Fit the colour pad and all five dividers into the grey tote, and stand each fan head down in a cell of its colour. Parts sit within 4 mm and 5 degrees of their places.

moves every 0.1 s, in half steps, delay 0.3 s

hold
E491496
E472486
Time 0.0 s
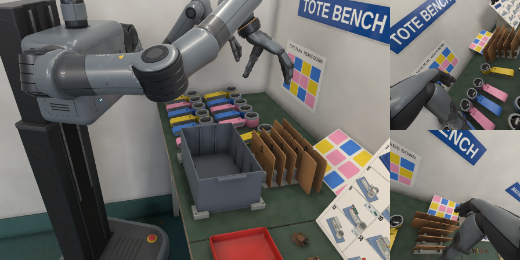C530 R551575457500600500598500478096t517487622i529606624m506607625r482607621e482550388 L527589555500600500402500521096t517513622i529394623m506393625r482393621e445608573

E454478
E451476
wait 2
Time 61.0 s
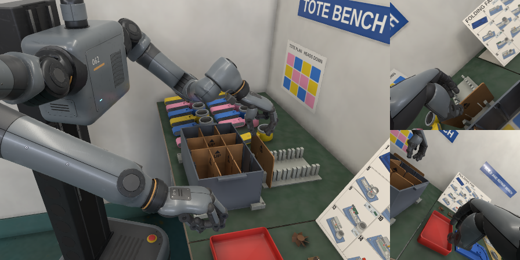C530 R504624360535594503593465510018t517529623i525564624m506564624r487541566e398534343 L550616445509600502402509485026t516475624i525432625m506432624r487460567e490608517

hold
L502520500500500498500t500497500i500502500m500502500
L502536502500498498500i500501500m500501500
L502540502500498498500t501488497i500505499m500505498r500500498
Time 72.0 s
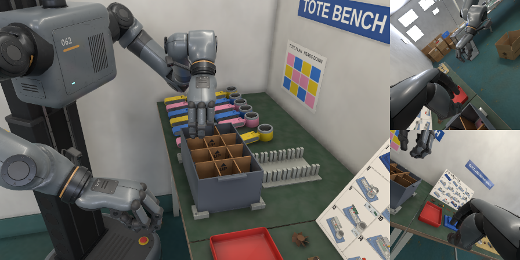C530 R463611346535594495593465490018t517529623i525564624m506564624r487541566e350521354 L492594406498599490503510599018t517470623i525436624m506436625r487459566e480597507

B466502443
R504500501 B472502452
B480501464
R506502500 B488501480
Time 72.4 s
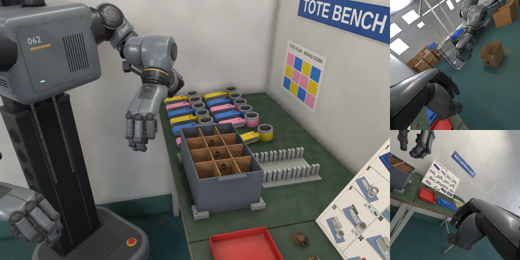C530 R419611342533594488589465471018t517529623i525564624m506564624r487541566e312520372 L461594394496599490524510597018t517470623i525436624m506436625r487459566e470597496

L508502499 B496501493
R508502499 B505501495
B515500489
B525500479
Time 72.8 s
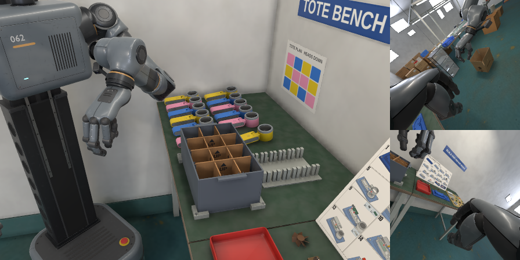C530 R399611343532593485586464462018t517529623i525564624m506564624r487541566e299521381 L446594392496599491533510594018t517470623i525436624m506436625r487459566e466597492

R501504496 B534499470
R499504496 B542499463
L500502496 B550498458
B556498455
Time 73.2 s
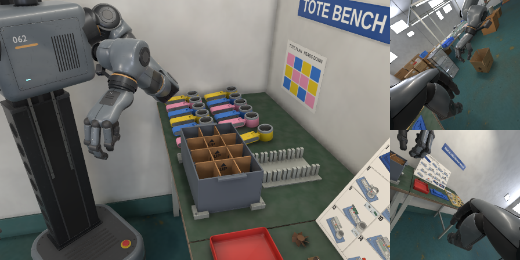C530 R401611335531594483584465459018t517529623i525564624m506564624r487541566e302521377 L449594382495599490537511592018t517470623i525436624m506436625r487459566e474597481

B561497452
B565497450
B567496448
B567496448
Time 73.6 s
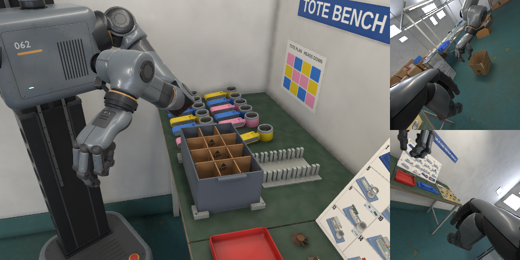C530 R398611317529594480579465450018t517529623i525564624m506564624r487541566e305521369 L452594358494599491547511588018t517470623i525436624m506436625r487459566e489597450

R497500499 B566496449
B565497453
B561497456
R500500500 B556497459
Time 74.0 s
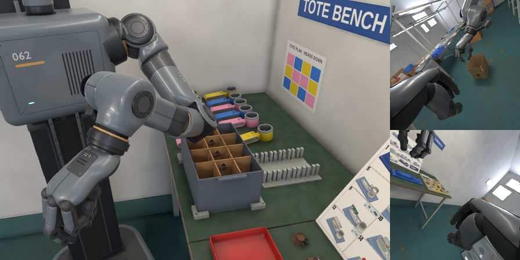C530 R390611290525594475569465436018t517529623i525564624m506564624r487541566e308521359 L450594320492599493562510578018t517470623i525436624m506436625r487459566e502597409

B550497463
B543498470
B534498477
R502498504 B525499483
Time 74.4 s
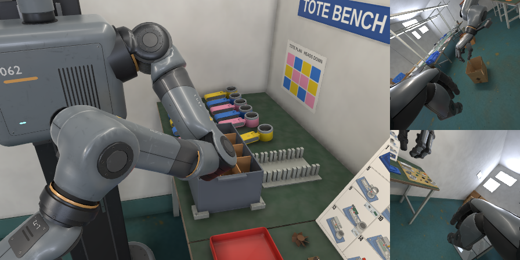C530 R383612272522594473561465428018t517529623i525564624m506564624r487541566e309521349 L446594295491599494571510570018t517470623i525436624m506436625r487459566e508597373

R503496506 B516499490
R502496504
L502498504 B500499503
B497499508
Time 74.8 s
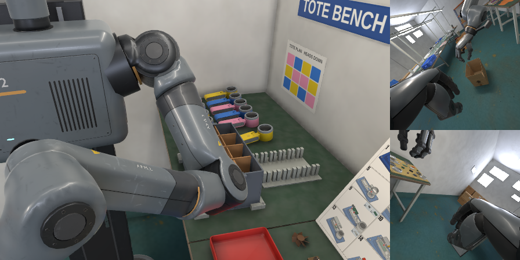C530 R377612261520594471555465424018t517529623i525564624m506564624r487541566e309521344 L442594279491599495576510565018t517470623i525436624m506436625r487459566e510597357

B496499515
B495499521
R503500497 L503500500 B494499528
B493499534
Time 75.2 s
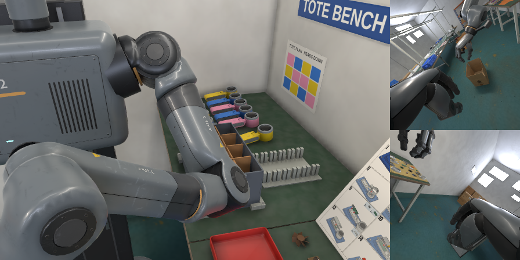C530 R380611261521594471557465425018t517529623i525564624m506564624r487541566e310521342 L444594281491599494574510566018t517470623i525436624m506436625r487459566e511597360

B492499540
B491499546
B489499551
R503500500 B488499556
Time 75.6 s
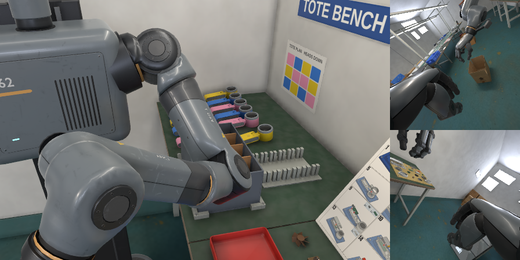C530 R395611260524594474565465432018t517529623i525564624m506564624r487541566e316521334 L457594288492599493566510574018t517470623i525436624m506436625r487459566e514597373

L501500502 B487499560
R501498502 B487498565
B486498568
B485498571
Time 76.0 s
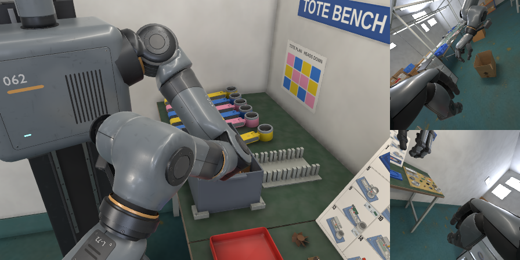C530 R418612263528594479575465444018t517529623i525564624m506564624r487541566e328521322 L474594301493599492553510584018t517470623i525436624m506436625r487459566e516597395

B485498574
B485498576
B484498579
B483498580
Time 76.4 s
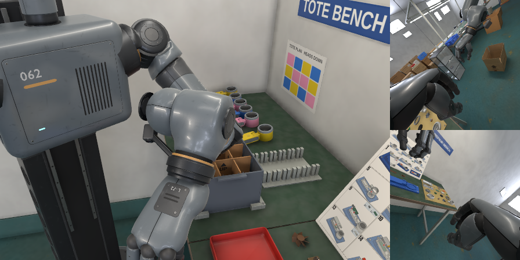C530 R447611273532594485586465463018t517529623i525564624m506564624r487541566e346521310 L493594322495599491532511594018t517470623i525436624m506436625r487459566e512597423

L500498502 B483498581
B484498581
B484498582
B484497582
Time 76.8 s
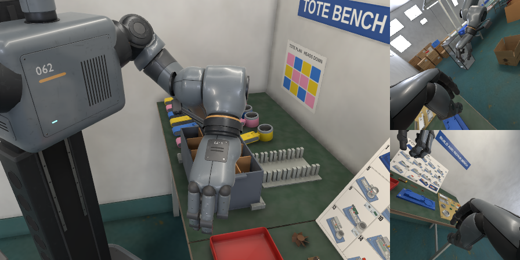C530 R472611288534594493592465482018t517529623i525564624m506564624r487541566e368521301 L506594346497599490511510599018t517470623i525436624m506436625r487459566e501597452

B484497580
B484497577
B485497574
B486497572
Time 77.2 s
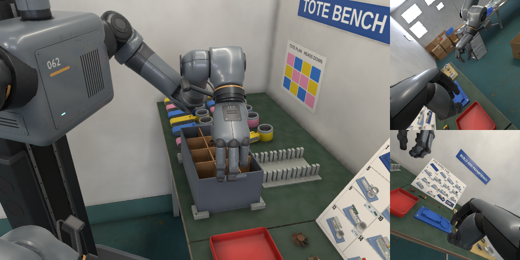C530 R497611312535594502593465507018t517529623i525564624m506564624r487541566e393521298 L515594377500599489485510598018t517470623i525436624m506436625r487459566e483597479

B486497568
B487497564
L498500499 B488498559
B489498556
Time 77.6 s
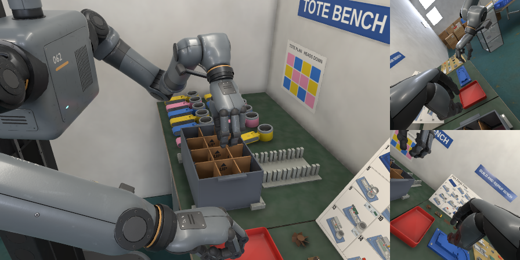C530 R514611343533594511588465531018t517529623i525564624m506564624r487541566e415521302 L515594411503599490460511591018t517470623i525436624m506436625r487459566e460597498

B490498553
L501500498 B491498548
B492498543
B493498538
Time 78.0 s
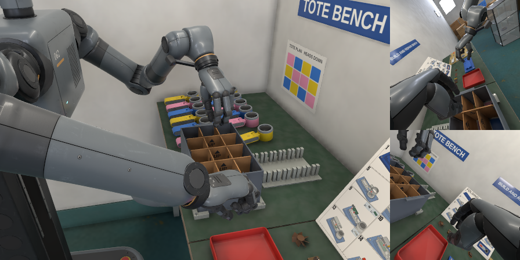C530 R521611364531594516582465545018t517529623i525564624m506564624r487541566e431521307 L510594430504599490446511583018t517470623i525436624m506436625r487459566e440597509

R500500497 B494498533
B496498527
B497498520
L501500499 B498498515
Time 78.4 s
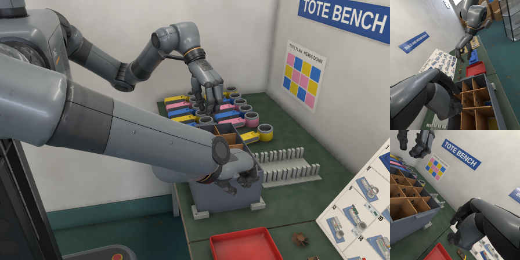C530 R524611382529594520575465556018t517529623i525564624m506564624r487541566e441521313 L504594446506599491435511575018t517470623i525436624m506436625r487459566e427597514

R500500497 L500500497 B499498509
hold
hold
L500500500500498500500t500502500i500499500m500499499 B500500500
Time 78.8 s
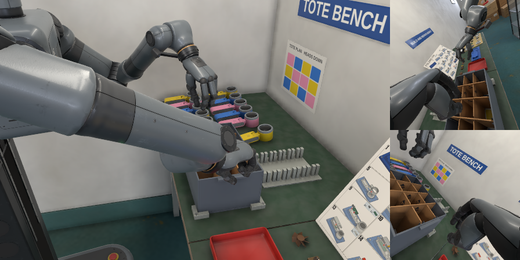C530 R524611387528594521573465559018t517529623i525564624m506564624r487541566e444521315 L502594451506599491432511572018t517470623i525436624m506436625r487459566e422597515

L499498501499492501500t500507500i501494500m500494499
L497496503499484504500t500512500i501488500m500488500
L499492504497474509500t500511500i501489500
L499492507496464510500m500493500
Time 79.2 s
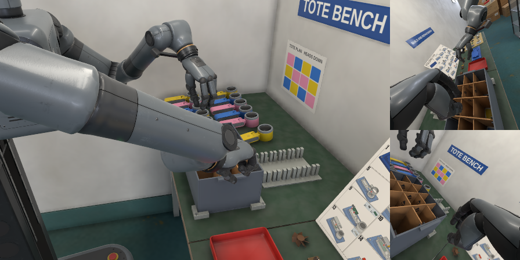C530 R524611387528594521573465559018t517529623i525564624m506564624r487541566e444521315 L502594451506599491431510571020t517471623i525435624m506435624r487459566e422597515

L496494513497452511500m500497500
L492498520499444513500
L488504530502434513500
L485514541503426511500
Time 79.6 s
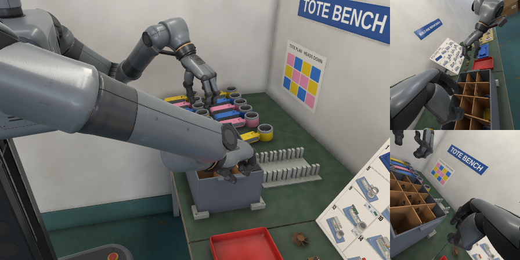C530 R524611387528594521573465559018t517529623i525564624m506564624r487541566e444521315 L501593453501599490413506549043t517483623i526423625m506423624r487459566e422598514

L481528551503422508500
L477544558506422506500
L471560564507420498500
L467570566507420490500
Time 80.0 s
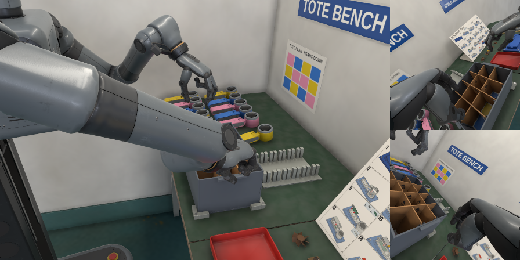C530 R524611387528594521573465559018t517529623i525564624m506564624r487541566e444521315 L499595460498599490400498504044t517483623i526423625m506423624r487459566e419601512

L467578563504422484500
L468584558503424480500
L470588551500424477500e431532485
L472586543495426473500e436528477
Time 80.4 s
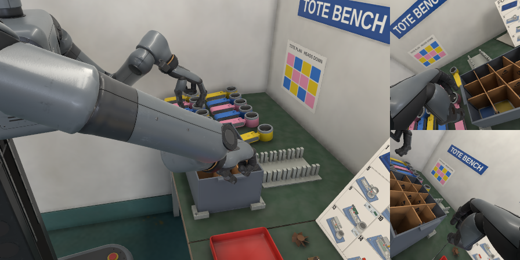C530 R524611387528594521573465559018t517529623i525564624m506564624r487541566e444521315 L492608474506600494416502446044t517483623i526423625m506423624r487459566e406609512

L475582534493428470500e444528465
L479576527488430469500e454526458
L485564521487438470500
L489554517487448473500
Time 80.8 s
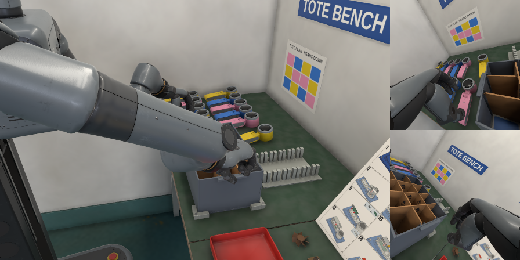C530 R524611387528594521573465559018t517529623i525564624m506564624r487541566e444521315 L487627485526597502460512409044t517483623i526423625m506423624r487459566e392615506

L492544511487458479500
L494534509488466483500
L497522506491474486500
L499514504494482492500
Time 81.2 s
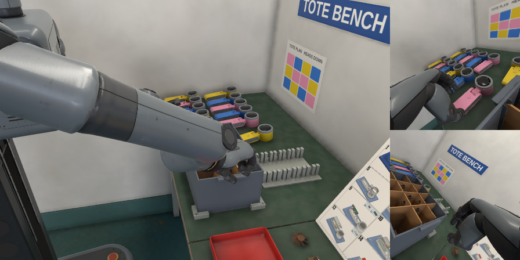C530 R524611387528594521573465559018t517529623i525564624m506564624r487541566e444521315 L484640490544590509506507400044t517483623i526423625m506423624r487459566e385619497

L499508501
L500502500499498499500
hold
hold
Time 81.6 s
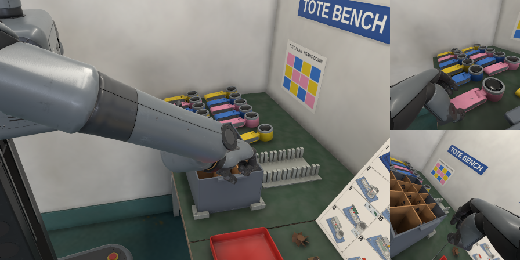C530 R524611387528594521573465559018t517529623i525564624m506564624r487541566e444521315 L483645491550586512523500403044t517483623i526423625m506423624r487459566e385620493

L499516501
L499534501e496500504
L497538500e496500504
L497532500499498501500e497500500
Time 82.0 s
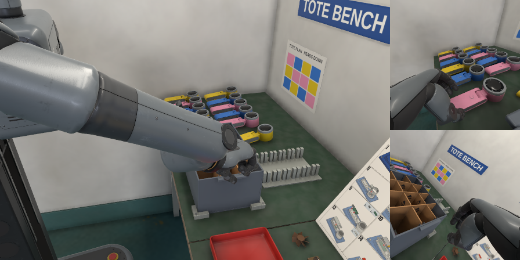C530 R524611387528594521573465559018t517529623i525564624m506564624r487541566e444521315 L483645491550586512524499403044t517483623i526423625m506423624r487459566e384620493

L499520501
L500506500500500500500
hold
hold
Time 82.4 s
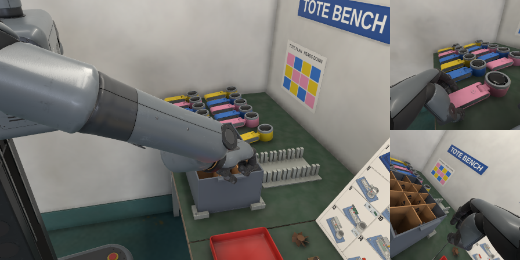C530 R524611387528594521573465559018t517529623i525564624m506564624r487541566e444521315 L483653491549586512524499403044t517483623i526423625m506423624r487459566e383620494

Lt500497500i500503500m500503500
Lt500495500i500505500m500505500
hold
Lt500496500i500505500m500505500
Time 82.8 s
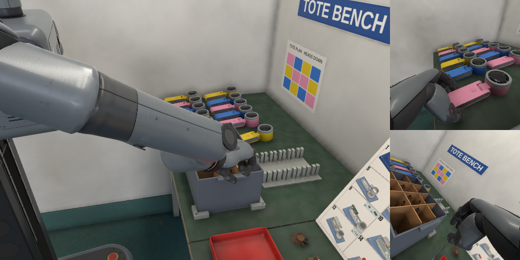C530 R524611387528594521573465559018t517529623i525564624m506564624r487541566e444521315 L483653491549586512524499403043t517483623i526424625m506423624r487459566e383620494

Lt501495500i500502500m500502500
Lt502482497i499508499m500507498r500500498
Lt503470492i499513497m500512496r500500497
Lt503468490i499515496m500514495
L499496501t503467489i499518495m500517494r500500497
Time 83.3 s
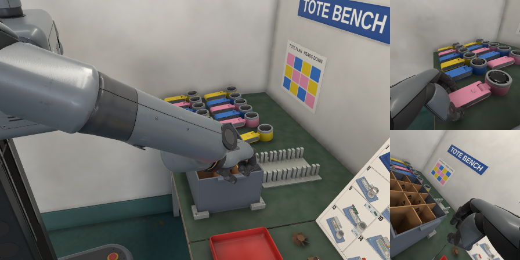C530 R524611387528594521573465559018t517529623i525564624m506564624r487541566e444521315 L483653491549586512524499403036t517480624i526427625m506427625r487459566e383620494

L499474501r500500497
L500450503504504501500
L503432508514514500500r500500497
L502424516527524498500e506488548
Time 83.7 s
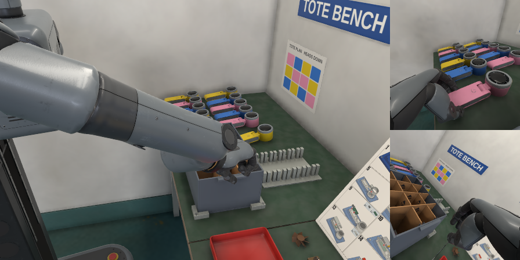C530 R524611387528594521573465559018t517529623i525564624m506564624r487541566e444521315 L483651491549586512524499403034t516478623i526427625m506428625r487459562e383620494

L504416518540534499500e505480569
L509410517548542499500t505468489r500499498e508474578
L516402501557548499500e517466580
L524396481562552499500e531460577
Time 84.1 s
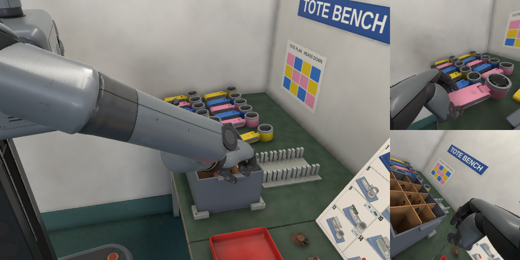C530 R524611387528594521573465559018t517529623i525564624m506564624r487541566e444521315 L484634494551584519507518402034t515478624i526428625m506428624r487459559e385618503

L536398457565552499500r500499498e549456564
L546408439568552499500
L550424431569550503500
L553438431569548506500
